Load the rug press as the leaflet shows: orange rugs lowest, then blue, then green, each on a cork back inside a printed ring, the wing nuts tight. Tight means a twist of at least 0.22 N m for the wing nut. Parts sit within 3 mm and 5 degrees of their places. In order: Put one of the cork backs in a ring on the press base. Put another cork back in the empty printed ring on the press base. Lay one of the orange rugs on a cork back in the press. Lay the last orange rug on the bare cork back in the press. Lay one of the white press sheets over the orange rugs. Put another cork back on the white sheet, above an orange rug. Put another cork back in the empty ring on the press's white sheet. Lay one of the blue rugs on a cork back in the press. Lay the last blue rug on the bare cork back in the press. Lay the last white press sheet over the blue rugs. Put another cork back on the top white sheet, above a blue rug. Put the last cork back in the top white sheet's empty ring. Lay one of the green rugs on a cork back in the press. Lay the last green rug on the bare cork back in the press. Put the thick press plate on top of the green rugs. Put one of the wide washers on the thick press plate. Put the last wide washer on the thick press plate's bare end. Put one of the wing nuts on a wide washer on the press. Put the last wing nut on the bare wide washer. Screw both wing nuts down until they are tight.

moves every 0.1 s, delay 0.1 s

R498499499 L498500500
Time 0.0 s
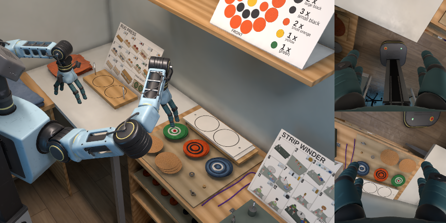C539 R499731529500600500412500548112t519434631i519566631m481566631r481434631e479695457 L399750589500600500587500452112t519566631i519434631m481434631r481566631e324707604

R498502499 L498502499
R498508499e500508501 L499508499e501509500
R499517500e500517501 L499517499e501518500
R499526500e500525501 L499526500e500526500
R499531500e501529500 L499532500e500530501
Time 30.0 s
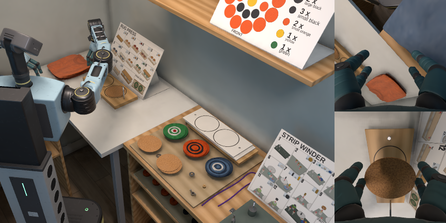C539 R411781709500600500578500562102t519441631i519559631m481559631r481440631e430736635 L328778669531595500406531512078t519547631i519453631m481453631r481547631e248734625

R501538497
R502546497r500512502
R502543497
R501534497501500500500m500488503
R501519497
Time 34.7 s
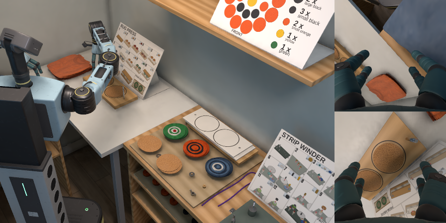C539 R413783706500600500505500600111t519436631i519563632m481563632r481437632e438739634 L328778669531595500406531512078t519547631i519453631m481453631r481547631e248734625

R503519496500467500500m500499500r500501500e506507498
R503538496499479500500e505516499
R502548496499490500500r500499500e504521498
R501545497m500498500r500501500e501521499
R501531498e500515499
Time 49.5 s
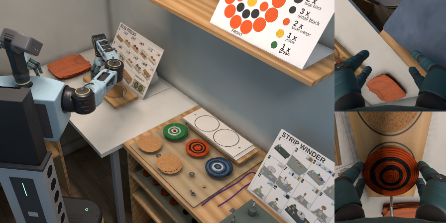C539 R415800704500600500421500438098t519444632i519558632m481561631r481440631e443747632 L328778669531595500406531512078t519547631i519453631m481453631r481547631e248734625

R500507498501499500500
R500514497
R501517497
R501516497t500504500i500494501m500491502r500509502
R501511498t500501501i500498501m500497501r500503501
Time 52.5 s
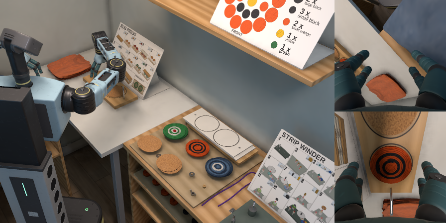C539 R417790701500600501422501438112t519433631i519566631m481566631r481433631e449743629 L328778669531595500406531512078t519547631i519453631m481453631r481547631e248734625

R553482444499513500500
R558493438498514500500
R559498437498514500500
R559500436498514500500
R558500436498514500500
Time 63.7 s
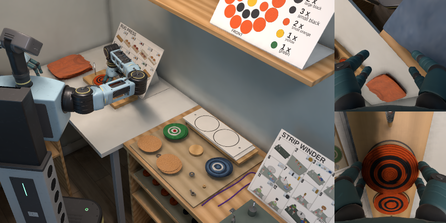C539 R435802679500600500422500438102t519441632i519559632m481559632r481441632e471750611 L328778669531595500406531512078t519547631i519453631m481453631r481547631e249734625

R500514499t499504501i500493502m500493501r500508502
R500509499t500501501i500498501m500498501r500503501
Rt500499500i500501500m500501500r500499500
Rt500497500i500503500m500503500r500497500
Rt500496500i500504500m500504500r500496500
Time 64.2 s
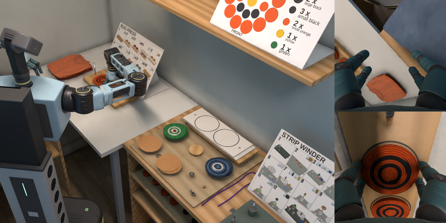C539 R435807678500600500422500438105t519439632i519560632m481561632r481439631e471752611 L328778669531595500406531512078t519547631i519453631m481453631r481547631e249734625

Rt500497500
R500500499i500503500r500497500
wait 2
R500498499
R500496499
hold
R500497499t500499500i500501500m500501500
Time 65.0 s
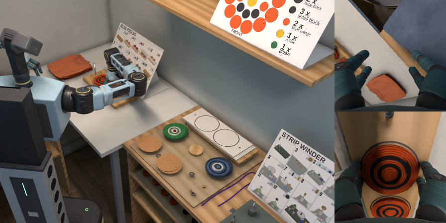C539 R435807678500600500422500438112t519436632i519565632m481564631r481435631e471751611 L328778669531595500406531512078t519547631i519453631m481453631r481547631e249734625

hold
Rt500498500m500501500
hold
R500497499t500499500m500501500 L500500501
R500487499r500499500 L503500511
R499472500 L506501525
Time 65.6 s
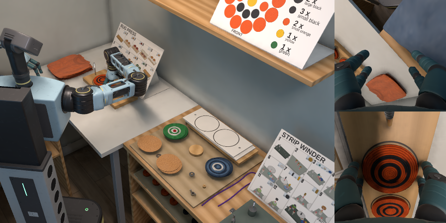C539 R435805678500600500422500438112t519434632i519566631m481566631r481434631e471751611 L328778670531595500406531512078t519547631i519453631m481453631r481547631e249734626

R497452503t500500499 L512502545
R494439508500502501500t500506500i500494500m500494500r500506500 L515504561
R487443520500512505500t500512500i500488500m500488500r500512500e483479521 L518505572
R478456533500524510500t500511500e474483528 L519506576
R470472545500533514500t500510499i500490499m500490499r500511499 L519505576
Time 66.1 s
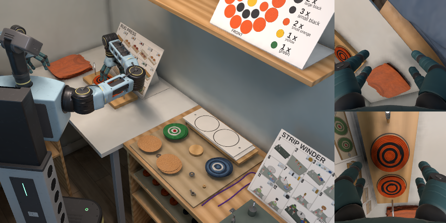C539 R431784685495600500415496448096t519444632i519557632m481557632r481443632e467744617 L335779695531595498406531512078t519547631i519453631m481453631r481547631e266734640

R465482551499537515500t500509499i500490499m500490499r500510499 L519505573
R464489553498538516500t500502500i500496500m500496500r500504500 L516504560
R465491552497537515500t500503500i500497500m500497500r500504500 L512503544
R470493543497530513500t500503500i500496500m500496500r500504500 L506501524
R476494532498523509500t500508500i500491500m500490500r500510500
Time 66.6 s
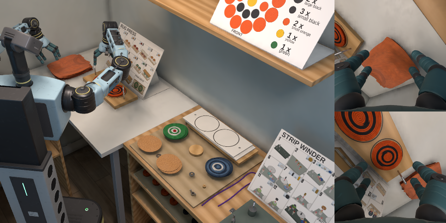C539 R416778707474596503404474498081t519451631i519549631m481549631r481451631e446740631 L341781720531595498406531512078t519547631i519453631m481453631r481547631e294735650

R486496517500513505500t500501500i500497500m500497500r500503500 L500499501
R493498507501507502500t500499500i500501500r500499500
Ri500503500m500503500
hold
hold
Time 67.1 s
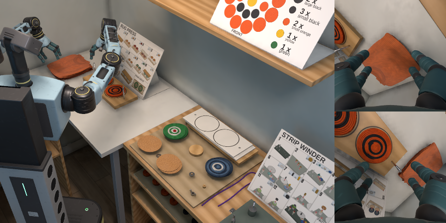C539 R413777712470595506405469510077t519453631i519546631m481546631r481454631e439739633 L341781721531595500406531512078t519547631i519453631m481453631r481547631e294735650

hold
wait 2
R500499497 L500499497
hold
L500499497
hold
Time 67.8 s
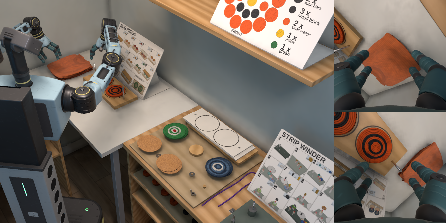C539 R413777712470595507405469510078t519453631i519547631m481547631r481453631e440739633 L341781721531595500406531512078t519547631i519453631m481453631r481547631e294735650

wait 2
B498499498
B490495490
B479489479
R502498494 B468483469
B459478460
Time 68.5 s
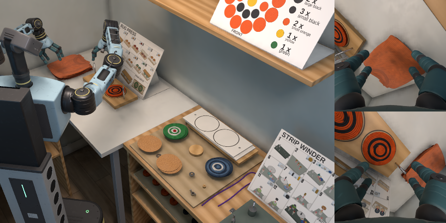C539 R421778704471595507406470514078t519453631i519547631m481547631r481453631e447739620 L350782716531595498406531516078t519547631i519453631m481453631r481547631e301735645

B451474452
B445472447
B441471444
B440471442
B442471443
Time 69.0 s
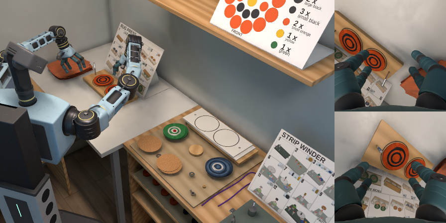C539 R457777659472595513410469531078t519453631i519547631m481547631r481453631e467739571 L389781684530595493411531533078t519547631i519453631m481453631r481547631e329735623

B446473447
B451475453
B459479460
B468483468
B479489479
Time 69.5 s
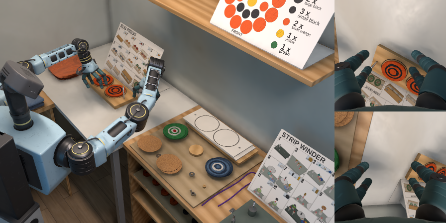C539 R482777612475595518417469546078t519453631i519547631m481547631r481453631e476739528 L420781648528595488418530548078t519547631i519453631m481453631r481547631e349735601

B490495490
B501496494
B511490490
B520481481
B528472472
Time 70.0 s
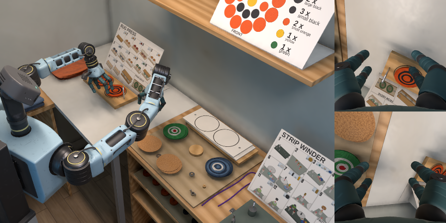C539 R489777605476595519419470550078t519453631i519547631m481547631r481453631e482739521 L429781643528595486420531552078t519547631i519453631m481453631r481547631e360735600

B534464465
B539458460
B543454456
B545452453
B545452452
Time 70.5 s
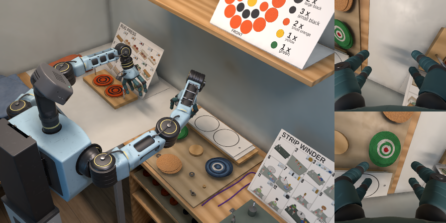C539 R534777591479595522427470561078t519453631i519547631m481547631r481453631e516739509 L480781638526595482428531563078t519547631i519453631m481453631r481547631e407735606

B544453454
B541457458
B536462463
B530469469
B523477477
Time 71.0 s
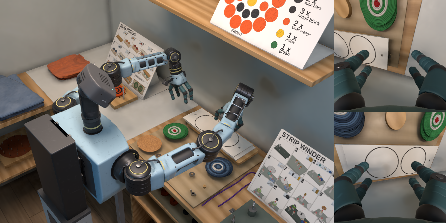C539 R579778569482595525438469572078t519453631i519547631m481547631r481453631e547739492 L533781624522595479439530573078t519547631i519453631m481453631r481547631e452735605

B514486485
hold
hold
hold
hold
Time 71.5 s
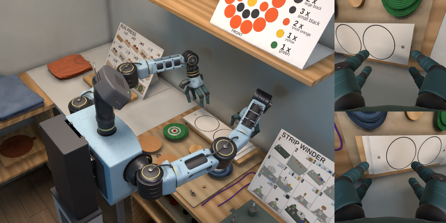C539 R588777563483595526440469574078t519453631i519547631m481547631r481453631e552739488 L544781620522595478442531575078t519547631i519453631m481453631r481547631e460735604

hold
hold
hold
hold
hold
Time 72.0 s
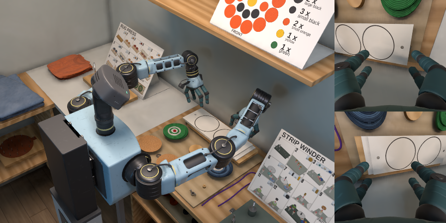C539 R588777564483595526440469574078t519453631i519547631m481547631r481453631e552739489 L544781620522595478442531575078t519547631i519453631m481453631r481547631e460735604

hold
hold
R499513499 L498513499
R499526498 L498526498
R499535498 L498536499
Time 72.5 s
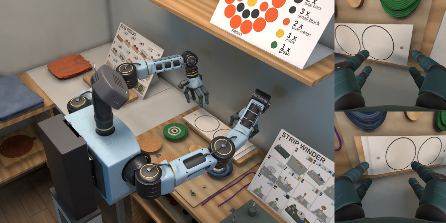C539 R588781564483595526440469574078t519453631i519547631m481547631r481453631e552741488 L544785620522595478442531575078t519547631i519453631m481453631r481547631e460737604

R499535499 L499536499
R499524499 L499525499
hold
hold
hold
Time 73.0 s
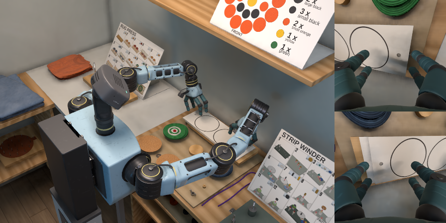C539 R589790564483595526440469574078t519453631i519547631m481547631r481453631e553746487 L544795620522595478442531575078t519547631i519453631m481453631r481547631e460741605

hold
R499509499 L498508499
R498517499 L498517499
R498523499 L498523499
R498522499501500500500 L498522499
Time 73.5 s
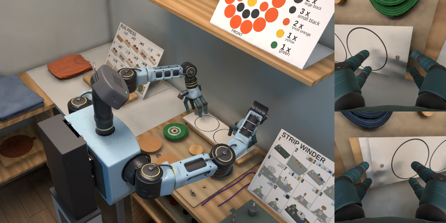C539 R588795564483595526440469574078t519453631i519547631m481547631r481453631e553748487 L544799620522595478442531575078t519547631i519453631m481453631r481547631e460743605

R499515498 L498515499
R498507498 L499507498
R496501501 L502502494
R494500504 L505499491
R494500505 L504499492
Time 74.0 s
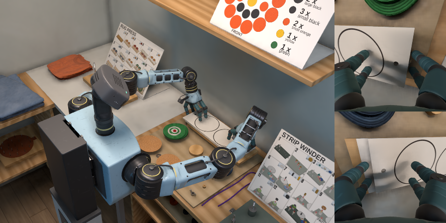C539 R588799564483595527440469574078t519453631i519547631m481547631r481453631e552750487 L545803619522595478442531575078t519547631i519453631m481453631r481547631e461745604

L502498495
L500494497
Rt500502500 L499489498
L499485498r500498500
Rr500501500 L499485498t500498500r500497500
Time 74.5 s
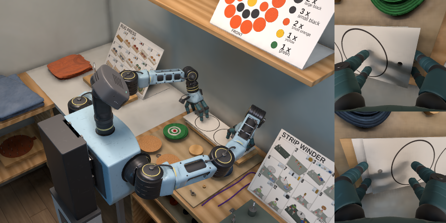C539 R587799565483595526440469574079t519452631i519547631m481547631r481452631e552750488 L545801618522595478442531575079t519548631i519453631m481453631r481549631e461744604

Rt499503500 L499488498
R499500498r500502500 L499493498
R503500494 L503497493t500498500r500496501
R507500488 L508499488
R511500483 L512499482t500497500
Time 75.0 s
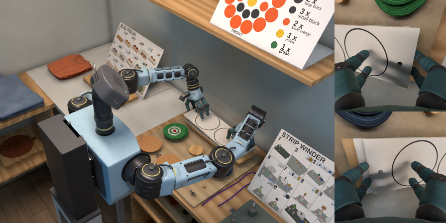C539 R588799564483595526440469574078t518452631i519547631m481547631r481453631e553750487 L546798617522595478442531575079t519548631i519453631m481453631r481548631e462743603

R513500481r500502501 L514499480
R513499481 L513499480r500496500
R511499483t501503501 L511500482r500496500
R506499489 L507500487r500496500
R502501494
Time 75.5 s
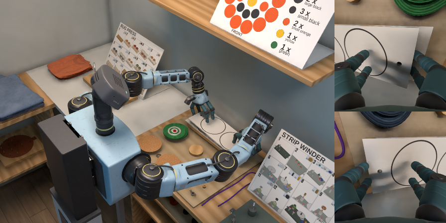C539 R594799557483595527440469574078t519453631i519547631m481547631r481453631e554751482 L552798609522595478442531575077t519547631i519453631m481453631r481547631e466743599

R500506497
R499512498500500500500r500501500
R499512499
Lt500501500
R497504502 Lr500498500
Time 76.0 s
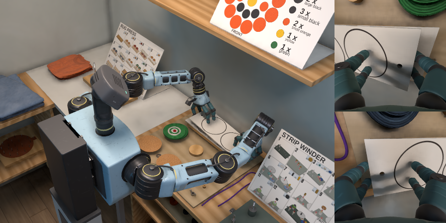C539 R595803556483595526440469574077t519454631i519547631m481547631r481453631e554752483 L553798609522595478442531575077t519546631i519453631m481453631r481546631e467743598

R495503503
R495503503r500501500 Lr500499500
R496500501 L498498499
R497490500t499501500 L499494499
R497479499r500502500e502487502 L499490499
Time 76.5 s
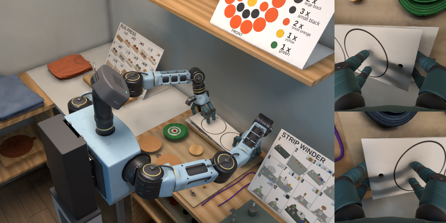C539 R594803557483595526440469574077t519453631i519547631m481547631r481452631e554752483 L553798609522595478442531575078t519548631i519453631m481453631r481547631e467743598

R498470499e501484503 L498486498t500499501
R498469499r500503500e500484503 L498486498
R497478500 L498489498
Rt500502500r500504500 Lr500497501
Lt500499500i500502500m500502500r500496501
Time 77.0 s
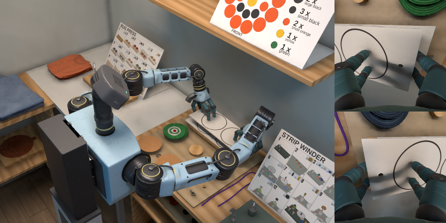C539 R594794557483595526440469574078t518453631i519547631m481547631r481452631e555747482 L553793609522595478441531575079t519548632i519453631m481453631r481548631e467741598

Lr500497500
L498499498t500499500
Rt501502500r500505500 Lt500499500
hold
R497497499m500499500r500504500 L498498499
R495489500t500501500i500499500r500503500 L495490499
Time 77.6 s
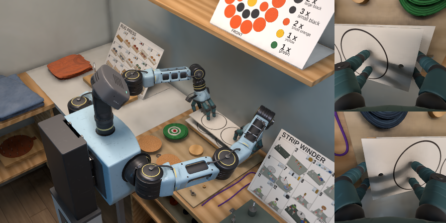C539 R594793557483595526440469574078t519453631i519547631m481547631r481452631e555747482 L552793609522595478441531575078t519549631i519455631m481455631r481548631e467741598

R491481500r500502501 L491481499
R485472500m500499500 L486473499
R480469499 L483471500
R474472498500503500500 L482475503499504499500
R469479497499507500500 L482481505498507499500
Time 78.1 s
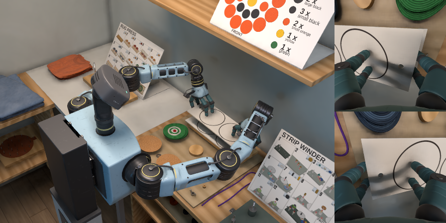C539 R589785557484595526440469574078t519452631i519546631m481546631r481451631e556745478 L548785609522595478442531575078t519549631i519455631m481455631r481548631e461736603

R465487496498510500500 L483490507498510500500
R463492495498511500500 L483496507498511500500
R465496494499510500500 L485499507499511500500
R470497495499508501500 L487500505499509500500
R479498497499505501500 L491500503499506500500
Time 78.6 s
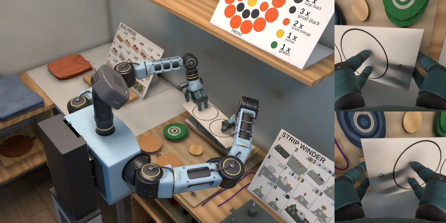C539 R575780555489596527451471582078t519452631i519546631m481546631r481451631e558747469 L542781613519594473453533582078t519549631i519455631m481455631r481548631e457736606

hold
hold
hold
hold
B498502500
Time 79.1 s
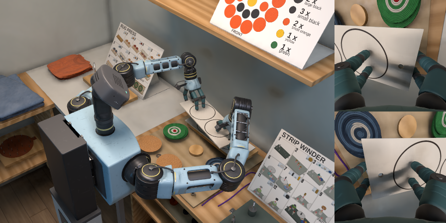C539 R572780555489596526454472584078t519452631i519546631m481546631r481452631e558747469 L540782614518594471456534583078t519549631i519455631m481455631r481548631e457736606

B494506500
B487513500
B479521500
B472528500
B466533501
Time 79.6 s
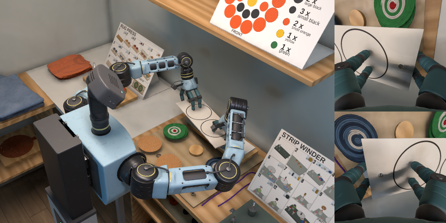C539 R563781556488596526454471584078t519452631i519546631m481546631r481451631e547747470 L532782614518594472456534583078t519549631i519455631m481455631r481548631e445736608

B461538501
B456543500
B453546500
B451548501
B450549501
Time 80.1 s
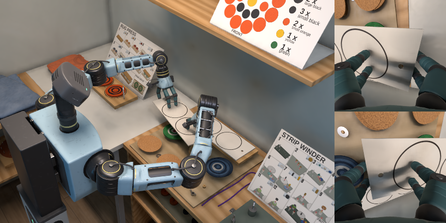C539 R531780559488596526454471584078t519452631i519546631m481546631r481451631e514747474 L500781618518594471456534583078t519549631i519455631m481455631r481548631e413736611

R499499500 B450549500
B451548500
B453546500
B457542501
B461538501
